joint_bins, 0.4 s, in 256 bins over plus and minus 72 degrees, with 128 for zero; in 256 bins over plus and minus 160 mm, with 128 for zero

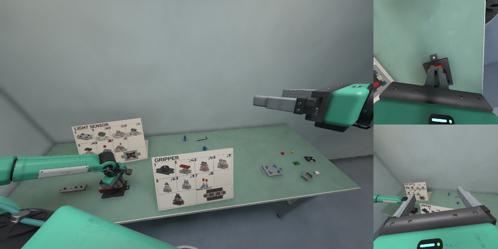R joints 69 38 -21 142 -108 86 45, 437 -102 1507, 64 70 -32, 71 -69 -11, 110. L joints 39 84 -80 117 -116 57 -53, 358 468 935, 0 1 -100, -100 6 0, 8. Torso joints 837. Base. Head 15 40. Camera 137 24 1638, 74 20 -64, 26 -96 0

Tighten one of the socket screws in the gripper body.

128 128 128 128 128 128 128 255 126 127 131 127 129 129 171 54 128 128 128 128 128 128
